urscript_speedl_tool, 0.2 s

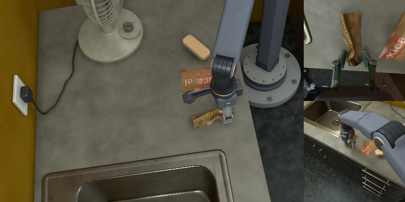R 38 1157 572, 0 100 0, -23 0 97, 46. Camera 1171, -12 88 47, 99 14 0

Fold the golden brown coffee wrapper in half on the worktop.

speedl(in_tool([0.002, 0.000, -0.008, -0.02, 0.00, 0.01]), a=5)
rq_move(158)
